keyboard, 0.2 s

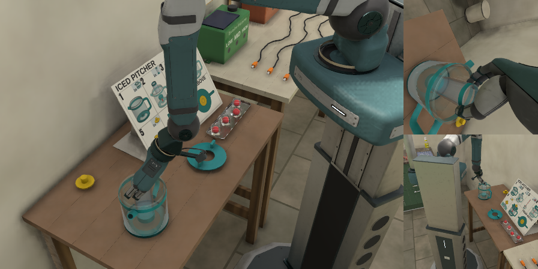R -156 816 744, -31 81 49, -55 27 -79, 50, tips 15 14 124, 21 80 125, 4 79 125. Base. Camera 974, 0 65 76, 100 0 0

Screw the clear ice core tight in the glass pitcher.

> a2 r1 w1 k8 e18 l9 x16 thumb 0 5 -1 index -1 -4 0 middle 0 -3 -1
